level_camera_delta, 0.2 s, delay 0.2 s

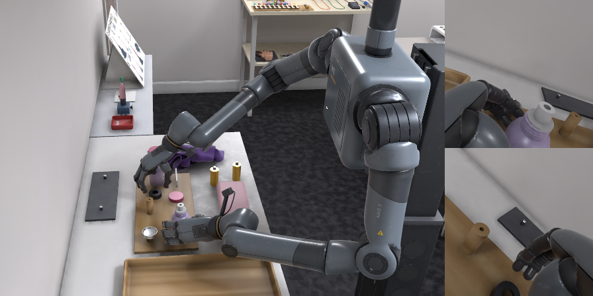R -190 952 1344, 0 100 1, -96 0 -27, 52, tips 16 12 124, 27 81 125, 6 81 125, -13 40 66. L -96 945 1153, -36 53 76, 90 0 43, 68, tips 17 -4 123, 27 -89 125, 6 -89 125, -16 -89 121. Base. Camera 1002, 1 51 86, 100 -2 0

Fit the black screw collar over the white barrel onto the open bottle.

R502522498500500500499t500500500i500500500m500500500r500500500 L500500500t500500500i500500500m500500500r500500500 B500500500
